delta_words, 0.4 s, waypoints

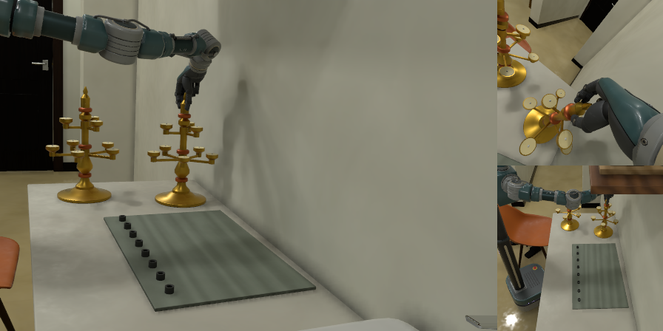R -194 176 1716, -1 100 1, -47 -1 88, 25, tips 15 26 124, 24 66 125, 6 66 125, -10 40 66, -21 39 59. Base. Camera 495, 1 20 98, 100 -7 0

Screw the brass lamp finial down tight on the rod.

R right 1 away 1 cw 21 close 16t501506499i499497500m500495499r500500499l500500500 B500500500
